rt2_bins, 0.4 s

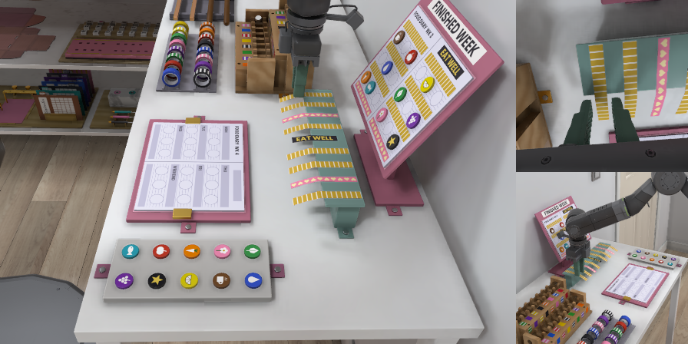R 728 142 88, 0 0 -100, -15 -99 0, 23. Camera 482 -629 564, 17 73 -66, 98 -18 5

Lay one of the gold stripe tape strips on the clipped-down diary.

0 128 128 122 128 128 128 202
